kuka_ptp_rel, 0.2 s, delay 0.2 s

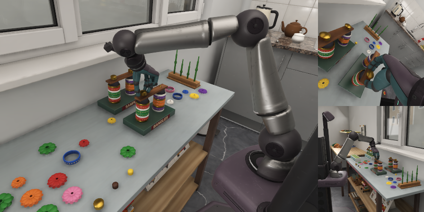R joints -17 32 41 76 -52 99 124, 489 245 161, 0 0 -100, 40 -92 0, 36, tips 15 21 124, 24 72 125, 6 73 125, -10 41 63, -22 40 57. Torso joints 468. Base. Camera -120 596 536, 69 -49 -53, -54 -84 8

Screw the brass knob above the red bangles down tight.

PTP_REL {A1 10.20, A2 -5.68, A3 5.00, A4 7.51, A5 1.85, A6 -17.54, A7 -19.33}
GRIP(36.6)
